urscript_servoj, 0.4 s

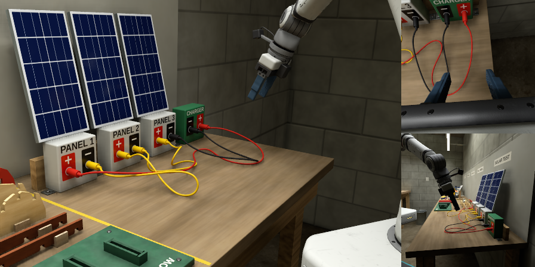R joints 8 29 91 25 43 -57, 698 -29 173, 35 24 -91, 55 -84 -1, 60. Torso joints 430. Camera -331 595 375, 88 -39 -26, -39 -92 3
servoj([0.1454, 0.5112, 1.5925, 0.4295, 0.7530, -0.9963])
rq_move(115)
set_torso([0.430])

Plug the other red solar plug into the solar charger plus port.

servoj([0.1676, 0.4711, 1.6267, 0.4286, 0.7722, -1.0147])
